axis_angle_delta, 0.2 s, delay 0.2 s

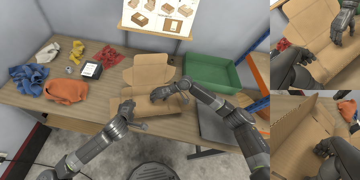R 576 -49 19, 13 0 -99, 0 100 0, 62, tips 15 8 124, 21 85 126, 4 85 125, -12 86 122, -28 88 109. L 469 148 106, 12 -23 -97, -95 26 -18, 79, tips 15 0 125, 21 -93 125, 4 -94 125, -13 -94 122, -27 -90 109. Base. Camera 211 214 734, 54 -14 -83, -16 -99 6

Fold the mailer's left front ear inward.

right position: -0.3 -0.2 -1.0; rotation: -0.92 0.28 0.25 1.9; gripper: 6.1; thumb: 0.0 0.0 0.0; index: 0.3 -0.2 0.0; middle: 0.0 0.0 0.0; ring: 0.0 0.0 0.0; little: 0.0 0.0 0.0
left position: 3.5 2.4 -6.5; rotation: -0.83 0.44 -0.34 2.3; gripper: 6.1; thumb: -0.1 -1.1 -0.1; index: 0.0 1.0 0.0; middle: 0.0 1.0 0.0; ring: 0.0 1.0 0.0; little: 0.0 0.4 0.0
base: 0.0 0.0 0.0
